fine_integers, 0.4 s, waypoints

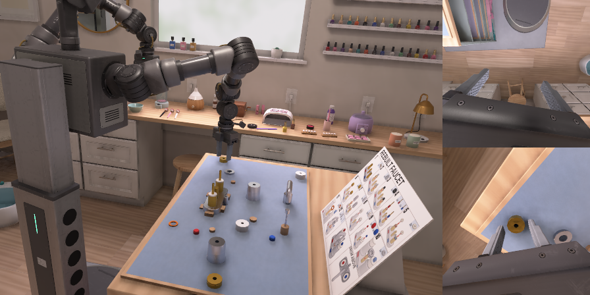R 420 -452 37, 0 0 -100, -35 -94 0, 50. L 456 -20 299, 0 0 -100, 0 100 0, 110. Base. Camera -862 -1024 619, 85 39 -36, 44 -90 6
41974,-45249,3694,-30890,5659,-14,5024,45639,-1988,29892,6,-31407,-5,11000,0,0,0

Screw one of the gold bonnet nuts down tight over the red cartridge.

42039,-45271,2472,-30842,5941,12,2724,45630,-2027,29893,6,-31408,-8,11000,22,1,-2
